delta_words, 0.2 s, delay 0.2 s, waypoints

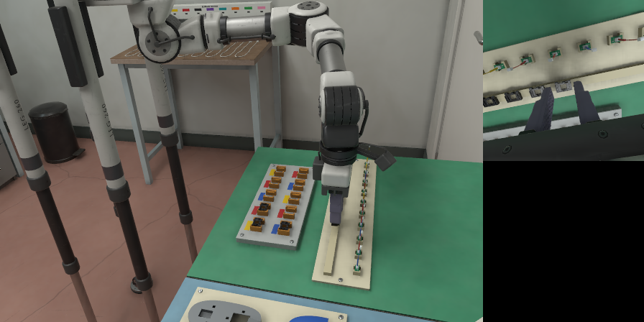R 146 506 657, 0 100 0, -29 0 -96, 29. Base. Camera 1346, -4 50 87, 100 8 0

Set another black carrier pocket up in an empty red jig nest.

R down 6 tipaway 0
